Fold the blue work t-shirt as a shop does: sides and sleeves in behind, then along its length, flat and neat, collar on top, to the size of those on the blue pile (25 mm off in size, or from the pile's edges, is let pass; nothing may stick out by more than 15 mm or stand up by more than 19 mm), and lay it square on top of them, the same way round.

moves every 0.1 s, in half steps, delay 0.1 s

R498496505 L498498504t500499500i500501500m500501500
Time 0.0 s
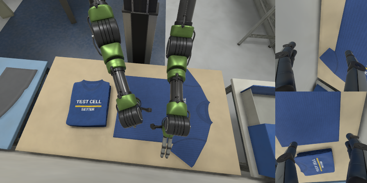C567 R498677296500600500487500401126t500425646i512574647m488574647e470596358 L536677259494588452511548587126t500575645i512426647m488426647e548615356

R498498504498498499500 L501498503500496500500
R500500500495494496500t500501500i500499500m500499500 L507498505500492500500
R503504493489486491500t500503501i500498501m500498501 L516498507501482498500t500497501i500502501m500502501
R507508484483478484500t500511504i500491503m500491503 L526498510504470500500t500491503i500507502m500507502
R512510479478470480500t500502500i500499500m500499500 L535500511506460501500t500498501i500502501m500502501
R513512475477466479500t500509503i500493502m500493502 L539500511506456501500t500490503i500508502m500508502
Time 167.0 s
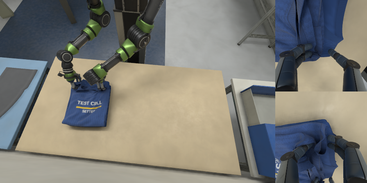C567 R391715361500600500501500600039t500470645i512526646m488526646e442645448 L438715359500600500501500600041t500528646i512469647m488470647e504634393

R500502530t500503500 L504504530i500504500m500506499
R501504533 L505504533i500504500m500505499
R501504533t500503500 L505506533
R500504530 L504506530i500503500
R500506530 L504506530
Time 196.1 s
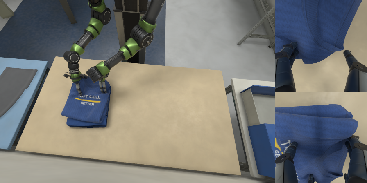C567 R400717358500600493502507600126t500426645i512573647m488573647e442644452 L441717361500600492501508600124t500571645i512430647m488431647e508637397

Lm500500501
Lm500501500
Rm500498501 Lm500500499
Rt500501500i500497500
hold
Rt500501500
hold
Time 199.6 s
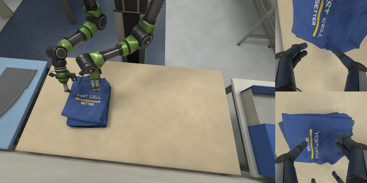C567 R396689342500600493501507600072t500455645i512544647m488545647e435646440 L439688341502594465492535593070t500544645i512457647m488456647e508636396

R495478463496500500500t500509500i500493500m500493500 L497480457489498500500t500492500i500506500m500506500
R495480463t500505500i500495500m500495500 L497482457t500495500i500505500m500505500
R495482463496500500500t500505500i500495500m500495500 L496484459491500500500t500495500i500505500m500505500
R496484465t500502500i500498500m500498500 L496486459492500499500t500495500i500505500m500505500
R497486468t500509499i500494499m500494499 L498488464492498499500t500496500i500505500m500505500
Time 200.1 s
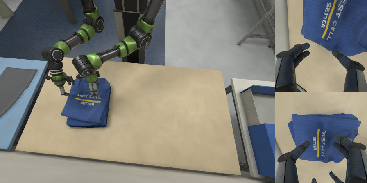C567 R394685334500600490501510600059t500462645i512538647m488539647e431647433 L437685333503592460492540591057t500537645i512463647m488462647e505634392

R498488471498500499500t500505500i500495500m500495500 L499490469494498499500t500495500i500505500m500505500
R498490475496500500500t500504500i500495500m500495500 L500490471494498499500t500496500i500505500m500505500
R499492478t500503500i500495500m500495500 L500492476t500495500i500505500m500505500
R499494482t500503500i500495500m500495500 L500494480496500500500t500496500i500505500m500505500
R500494485t500504500i500495500m500495500 L500496485t500495500i500505500m500505500
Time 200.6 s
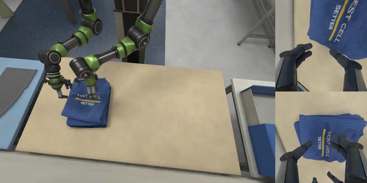C567 R393683329500599489501511599045t500469645i512531646m488532646e430646429 L437683326504590457491544590043t500530645i512470647m488469647e503632389

R500496491t500504500i500495500m500495500 L500496489t500496500i500505500m500505500
R501496494m500495500 L501496492t500499500i500501500m500501500
Rt500505499i500496499 L502498496t500493498i500506499m500506499
Rt500501500i500499500 Lt500498500i500502500m500502500
Rt500505499i500496499m500497499 Lt500492498i500506498m500507498
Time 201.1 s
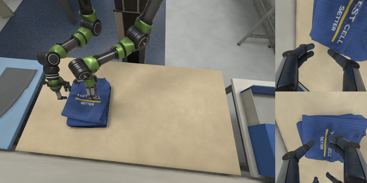C567 R393683327500599488501512599033t500475645i512525646m488525646e429646428 L436683324504590456491545589031t500523645i512476646m488475646e502632388

Rt500498501i500500501m500500501 Lt500502501i500499500m500500501
Rt500498501 Lt500503501m500499501
Ri500502501m500501501 Lm500498501
Rt500499500i500501500 Li500499501
R502498501 L503498499499498502500
R501498498 L503498497501496503500
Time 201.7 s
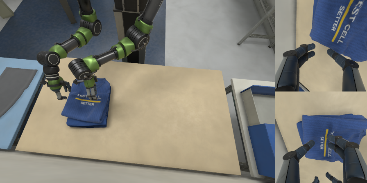C567 R393683327500599488501512599034t500474645i512525647m488525647e429646428 L436683324504589456491545589031t500525645i512476647m488476647e502632388

R501498494503500499500 L503498493504492506500
R498500490504500500500t500499500i500501500m500501499 L503498488507490510500t500501500i500499500m500499500
R497500483506500501500 L502500481510484513500
R496500481508498501500t500498500i500502500m500502500 L503500473511480516500t500503500i500497500m500497500
R494500473511498500500t500498500m500502500 L505500465515474520500
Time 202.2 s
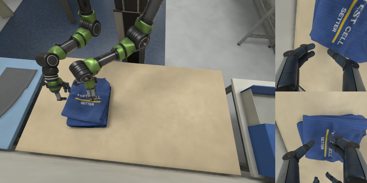C567 R392683325500600491501509600035t500473645i512526647m488526646e427646424 L436683322502591459483541590033t500526646i512475647m488475647e503631386

R492500468513498499500t500497500i500503500m500503500 L504498460518470523500t500503500i500497500m500497500
R491502465513500499500 L506500457519466526500
R490502463515500500500t500497500i500503500m500503500 L505500454520466529500t500503500i500497500m500497500
R490500463514500502500 L505500454520464529500
R490500463514498502500t500499500 L505500454520464529500
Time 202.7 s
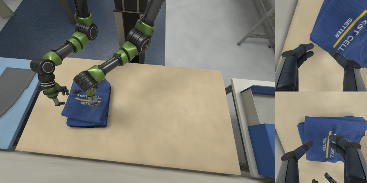C567 R390684318500600500500500600043t500470645i512529647m488529646e423644413 L437684313495595470459525588041t500530646i512471647m488472647e505628379

R490500463513498501500 L507500455520464529500
R490500463513500499500 L507500455520464529500
R490500463513500499500 L506500452520464529500
R490500463515500500500 L505500454520464529500
R489502465513498499500 L507502455521466527500
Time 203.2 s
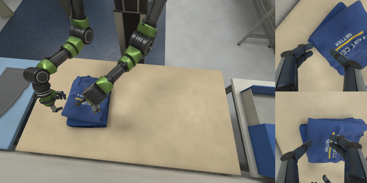C567 R388684311500600510500490600044t500469645i512530647m488530646e419640401 L437684304482597482436503576043t500531646i512470647m488470647e508625372

R490500467513498501500 L507500459519468526500
R492500473511500500500 L506500466516472523500
R493498475510500502500 L505500469513476519500
R496498481508500501500 L504500476511480516500
R497498483506500501500 L504500480510482513500
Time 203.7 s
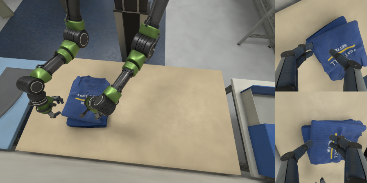C567 R386685305500598518499482598044t500469645i512530647m488530646e416635392 L437685296470595489423483561043t500531646i512470647m488470647e510622366

R499498488 L503500488507488510500
R499500493503500499500 L503498493503492508500
L503498497502496505500
hold
hold
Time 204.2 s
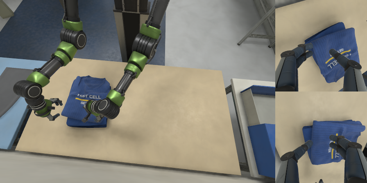C567 R385685302500598521499479598044t500469645i512530647m488530646e415633389 L437685294466593490420476555043t500531646i512470647m488470647e511622365

hold
hold
R504506502e500506496 L501504503e498504495
R504520502e500520496 L501520503e498518495
R503540503e500538496 L501540503e498534495
R501556503e500548496 L502556501e498544495
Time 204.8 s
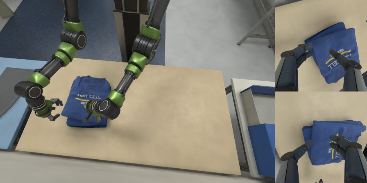C567 R385688302500598521499479598044t500469645i512530647m488530646e415636389 L437688294465593490420476555043t500531646i512470647m488470647e511624365

R501566503e500554496 L502566501e497550492
R502564501e500556496 L502564501e498552495
R502562501e500556496 L504562502e498554495
R504558502e500556496 L503558503e499556497
R503552503e500556496 L503552503e499556497
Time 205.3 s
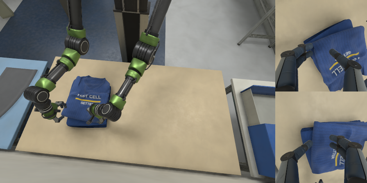C567 R385701302500598521499479598044t500469645i512530647m488530646e415647389 L437701294465593490420476555043t500531646i512470647m488470647e511635365

R503540503e500554496 L503540503e500556500
hold
hold
hold
hold
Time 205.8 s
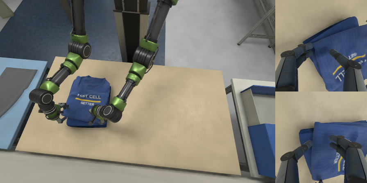C567 R385706302500598521499479598044t500469645i512530647m488530646e415654389 L437706294465593490420476555043t500531646i512470647m488470647e511643365

R501500503 L503502503
R502504501 L504504502
R502508501 L502508501
R502514501 L504514502
R504522502 L504522502
R504530502 L505530502
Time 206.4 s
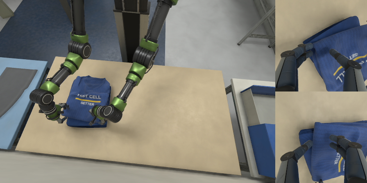C567 R385708302500598521499479598044t500469645i512530647m488530646e415654389 L437708294465593490420476555043t500531646i512470647m488470647e511642365

R504534502499500502500 L504534502
R504534502 L504534502
R504532502 L505532502
R504526502 L505526502
R504520502 L505520502
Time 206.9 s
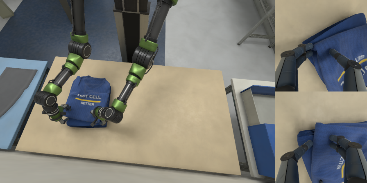C567 R385715302500598521499479598044t500469645i512530647m488530646e415655389 L438714294465593491420476555043t500531646i512470647m488470647e510640362

R504514502 L504516502m500499500
R502510501i500499500 L503514503t500499500i500501500m500501500
R501506503502498501500t500505499i500496499m500497499 L500510504t500495499i500504499m500503500
R500502504506500501500t500503500i500496500m500497500 L499506506501500503500t500490497i500508498m500506499
R501500507508500501500t500503500 L499502508t500485496i500512497m500510498
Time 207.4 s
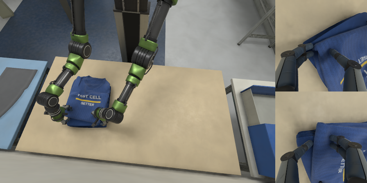C567 R385717302499598521499479598041t500471645i512529646m488529646e415654389 L438717293466593490420476555038t500528645i512472646m488474646e510639361

R501498507508500501500t500508498i500493499m500493499 L496502509503500503500t500485496i500512497m500511498
R502500510509500500500t500515496i500488497m500488497 L496500509503500503500t500488497i500510498m500509499
R503500508509500500500t500515496i500487497m500487497 L497498507t500493499
R501498507t500512497i500489498m500489498 L497496507502500505500t500500501i500501501m500501501
R503498508508500501500t500508498i500491498m500492499 Lt500503503i500499502m500499502
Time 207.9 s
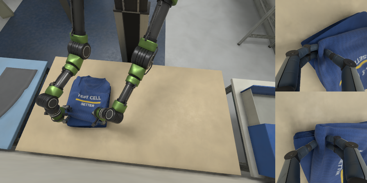C567 R385717303499596527499473596014t500486642i512517644m488517644e415653387 L437717294464593492420474554010t500513642i512486644m488486644e509638361

R503500508508500501500t500507498i500492498m500493499 L498498505
R501500507508500501500i500493499m500493499 L497498507503500503500t500499501i500501501m500501501
R501500507509500500500t500506499i500493499 L495498507t500494498i500506499m500504499
R501498507509500500500m500493499 L495498507503500503500t500492497i500507498m500506499
R500500509509500500500t500507498i500493498m500493498 L497498507t500490496i500509497m500508498
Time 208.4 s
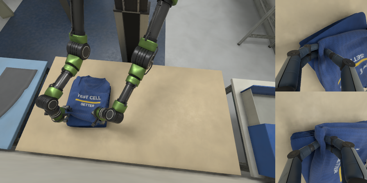C567 R385717305499595532499468595005t500490641i512512645m488512644e414652385 L436717295462592493421471554009t500513643i512487645m488487645e509638360

R500500509t500508498i500492498m500492498 L497498507501500503500t500494498i500505498m500505499
R501500507504500500500t500507498 L499498506501500503500t500500501i500501500m500500501
R501500507i500493498m500493498 Lm500501500
Rt500505498i500494498m500494498 L500498504m500501500
Rt500506498 Lt500497499i500503499m500503499
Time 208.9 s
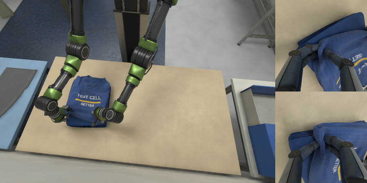C567 R385717305499594535499465594005t500490642i512511645m488512645e414651384 L435717295460591494421469554005t500511643i512488645m488489645e509638360

Rt500509497i500492497m500492497 Lt500493497i500506498m500506498
Ri500491497m500491497 Lt500491496i500509497m500508497
Rt500510496 Lt500490496m500508497
Lm500508497
Li500508497
Ri500490496
Lm500508497
Rm500490496 Lt500490496
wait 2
R501500503 L503498503i500509497
R501498503 L503496503
R501492503 L503490503m500509497
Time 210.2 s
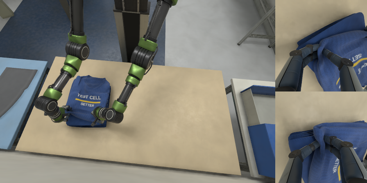C567 R385717305499593536499464593004t500490643i512511646m488512645e414651384 L435716296460591494421469554002t500509643i512490645m488490645e509638360

R501486503500498500500 L503486503500498500500
R503480499 L504480502t500492497i500507497m500507498
R503474497 L504476502t500496499i500503499m500503499
R507472494500498500500 L505474502500498500500t500498499i500502499
R509474491500496500500 L508474501t500497499m500503499
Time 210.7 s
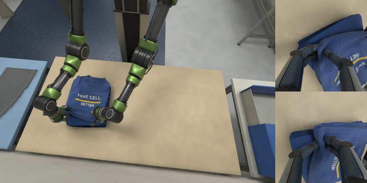C567 R386713305499593536498464593004t500490643i512511645m488511645e414651383 L435713295460592494421469553003t500510643i512490645m488490645e510641363

R509476484500494500500 L509476500500496500500i500503499
R511480481500494500500 L512480497
R513484475500492500500 L518484495499496502500
R514488473500492500500 L523484493499496502500
R516490470499492502500 L526488492500494500500
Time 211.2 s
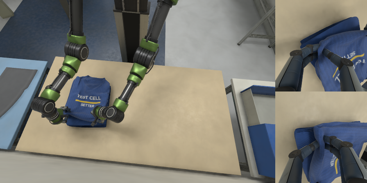C567 R387710301498593536494464593004t500490643i512511645m488511645e414648380 L437710294460591493420469551003t500510643i512490646m488490645e513643365

R516492470499492502500 L526490490
R517498472500492500500 L524498491500494500500
R514504473500492500500 L520506489
R513512475500492500500 L517514492500494500500
R512518477498492499500 L515520491
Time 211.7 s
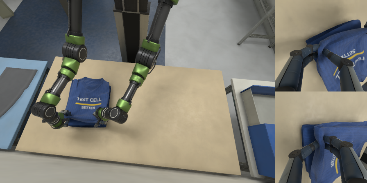C567 R390710295495593536489464593004t500490643i512511645m488511645e414644374 L441710292461591491418469548003t500510644i512490646m488490645e515644365

R510520483 L511520496500496500500
R507520490498496499500 L507520499
R502520495 L504518500
R501518498499498502500 L504516502
R501516498 L504512502
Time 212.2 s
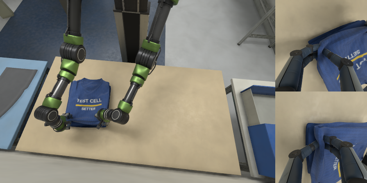C567 R391715292495593535486464592004t500490643i512511645m488511645e414641371 L442714291461592491417469547003t500510644i512490646m488490645e514643363

R502512501 L503508503
R502508501t500510496 L501506503
R503506503
R501504503 L501502503
hold
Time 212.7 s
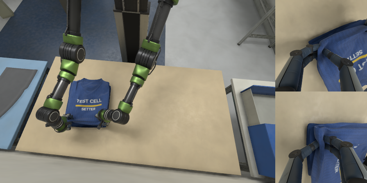C567 R391716292494593535486464592004t500490643i512511645m488511645e414640370 L443716291461591491417469547003t500510643i512490646m488490645e514642362

hold
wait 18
R500502504501500498500 L504498502
R501502503t500508497i500493497m500493498 L506498501t500498499i500502499m500502499
R502502501497500497500t500499500i500499499m500500499 L509498500497498497500t500504501i500497500m500497500
R503502499493500497500t500492502i500505501m500506501 L510500498t500507502i500494501m500494501
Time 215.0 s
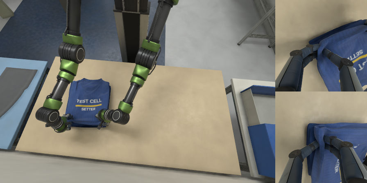C567 R391716291495593535486464592005t500490643i512512646m488512645e414639370 L443716291461592490417469547005t500511644i512489646m488490645e514642363

R502502495490500498500t500488502i500509501m500510501 L512498497496500494500t500511502i500489501m500489501
R503500493489500500500t500490502 L513498495494500493500t500508501i500494501m500494501
R502498490487500499500t500487502i500511501m500511501 L515496496495500491500t500511501i500492501m500489501
R502498490487500499500i500509501m500506501 L513496495495500491500i500496500m500495500
R503494488487500499500t500494500i500511500m500506500 L515492496495500491500t500510500i500493500m500493500
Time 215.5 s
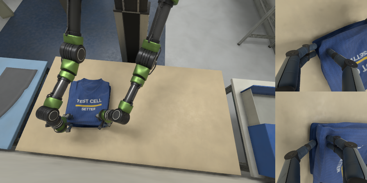C567 R391717289496596528485471595033t500474646i512524647m488524647e414642372 L445716289466593488415475547030t500526646i512479647m488478647e515643364

R503490488488500497500i500510500m500505500 L515490496495500491500t500503500i500496500
R503486488488500497500 L515486496494500493500i500495500m500496500
R503482488488500497500i500501500m500501500 L515484496494500493500
R503478488487500499500i500496500 L515480496494500493500
R503472488487500499500m500499500 L515474496495500491500
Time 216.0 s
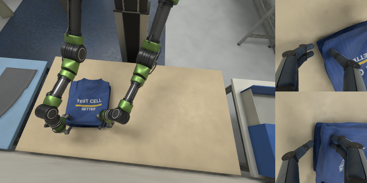C567 R391715286497598521485479597041t500472645i512531647m488528647e414644374 L448714288470594484414481548039t500529646i512473647m488473646e516645365

R501468492487500499500 L512468497497500492500
R501460494489500500500i500498500 L510460498497500492500
R502446496492500499500 L506450501
R502432501 L505440502
R502428505 L505436504
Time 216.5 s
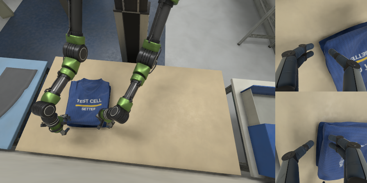C567 R391706284498599514485486598039t500472645i512528647m488528647e415646377 L450706287475595482414486548039t500529646i512472647m488473646e516646367

R502430510500496500500 L504436506
R503438512498488499500 L500442509499498497500
R503446517496476498500 L497448512497496497500
R503452523495470498500 L488454517497494497500
R500456529495466498500 L482458521498492495500
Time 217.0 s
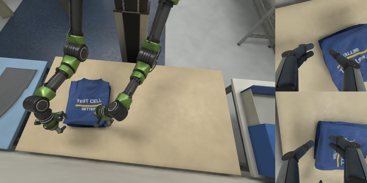C567 R391695286497599512475488596039t500472645i512528647m488528647e414648379 L449695288476595481413488547039t500529646i512472647m488473646e516648369

R501460538495464498500 L471460526498490495500
R501464542495464498500 L462464531498490495500
R501470547495464498500 L457468533496490494500
R500476548496466498500 L453472536496492494500
R501480547496470498500 L456478535498492495500
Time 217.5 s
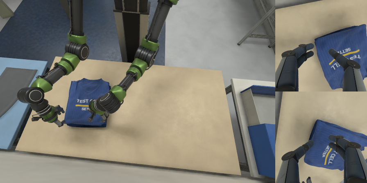C567 R391688294497600507453492588039t500472645i512528647m488528647e414651385 L442688294482596478409492541039t500529646i512472647m488473646e513649373

R502486545496474498500 L459484534497494497500
R503490538497480497500 L465488530499496497500
R503494532499484497500 L470492524499496497500
R503496523498488499500 L478494519
R502496516500492500500 L486496511498498499500
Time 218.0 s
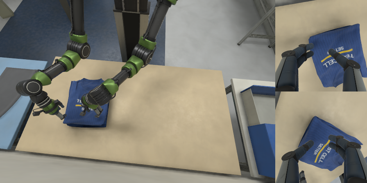C567 R391686301497600505441495580039t500472645i512528647m488528647e414654389 L435686299485596476408495538039t500529646i512472647m488473646e509649375

R501498512
R501498507500498500500 L498498505
hold
hold
hold
R503498503m500499500 L503498503i500501500
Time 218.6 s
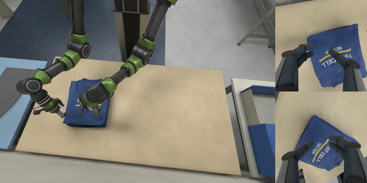C567 R391686302497600504439495579039t500472645i512528647m488528647e414655390 L434686300485596476408495538039t500529646i512472647m488473646e509649376

R503498508 L503498508500498500500
R502498514499498502500 L504498515
R501498522497498501500 L504498521503496499500
R501498533497498503500 L504498530503496499500
R499496541495496502500 L505496539503494499500
R500498550494496504500 L505498548503492497500
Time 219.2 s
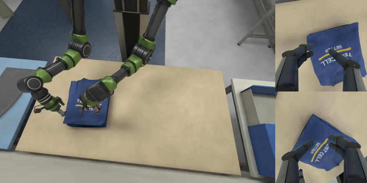C567 R391686305496600503438495579039t500472645i512528647m488527647e415657394 L434686303486596477407495536039t500529646i512473647m488473646e510651379

R501496557494494504500 L506498555503492497500
R501498562494494504500 L506498560503490497500
R499498565494494504500 L507498562503490497500
R499498565494494504500 L505498563503490497500
R499496565493496506500 L505498563504490495500
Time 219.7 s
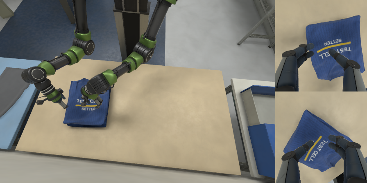C567 R391686316494600498435497576039t500472645i512528647m488527647e418662405 L435686314489597478405496530039t500529646i512473647m488473646e512656386

R499496565493494506500 L507498564504490495500
R499498567494494504500 L507498564504490495500
R500498568494494504500 L507498564503490497500
R501498566494494504500 L505498563505490498500
R500498564494496504500 L506498560505490498500
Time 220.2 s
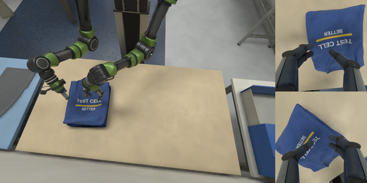C567 R390686329491599493433499574039t500472645i512528647m488527647e422665416 L436686326493598480403498524039t500529646i512473647m488473646e514659393

R500498559494496504500 L505498557503490497500
R499498552494496504500 L506500551503492497500
R499498546496496505500 L505498544503494497500
R501498538497496503500 L504498535503494499500
R501498531 L505498528503496499500
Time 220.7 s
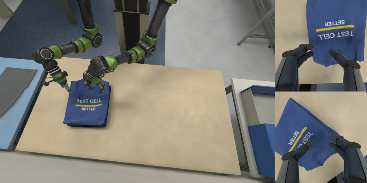C567 R390686339488599489430500572039t500472645i512528647m488527647e426667425 L437686336496598482402499518039t500529646i512473647m488473646e516661398

R501498522499498502500 L504498521
R502498516 L503500517501498498500
hold
hold
hold
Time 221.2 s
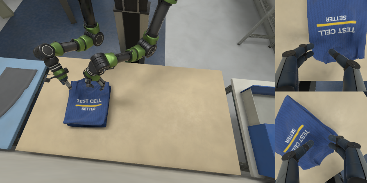C567 R390686343488599488430500571039t500472645i512528647m488527647e427667427 L437686340497598483401500516039t500529646i512473647m488473646e517662400

hold
R499498502500502500500
R496498505501504498500
R489500506502508495500
R481502509504512491500t500499500i500501500m500502500
R471506511508516488500
R463510514508520486500t500497500i500503500m500503500
